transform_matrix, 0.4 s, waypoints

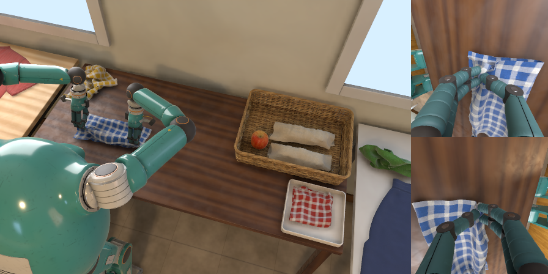R 419 -95 813, -34 -1 -94, -94 -2 34, 0, tips 0 -7 145, 12 5 146, -12 5 147. L 423 162 817, -34 -1 -94, 94 0 -34, 0, tips 0 8 145, 12 -5 147, -12 -5 147. Base. Camera -327 -607 2050, 56 16 -81, 29 -96 2
right matrix: 0.022 -0.940 -0.339 0.419 -1.000 -0.021 -0.006 -0.095 -0.002 0.339 -0.941 0.813; gripper: 0.000; thumb: 0.000 -0.007 0.145; index: 0.012 0.005 0.146; middle: -0.012 0.005 0.147
left matrix: -0.005 0.939 -0.344 0.423 1.000 0.004 -0.006 0.162 -0.004 -0.344 -0.939 0.817; gripper: 0.000; thumb: 0.000 0.008 0.145; index: 0.012 -0.005 0.147; middle: -0.012 -0.005 0.147
base: 0.000 0.000 0.000

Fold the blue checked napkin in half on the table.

right matrix: 0.048 -0.953 -0.298 0.422 -0.999 -0.046 -0.013 -0.094 -0.001 0.298 -0.954 0.801; gripper: 0.001; thumb: 0.000 0.000 0.143; index: 0.012 0.001 0.144; middle: -0.012 0.000 0.144
left matrix: -0.028 0.952 -0.306 0.417 1.000 0.027 -0.008 0.162 0.001 -0.306 -0.952 0.805; thumb: 0.000 0.001 0.142; index: 0.012 0.001 0.144; middle: -0.012 0.001 0.144
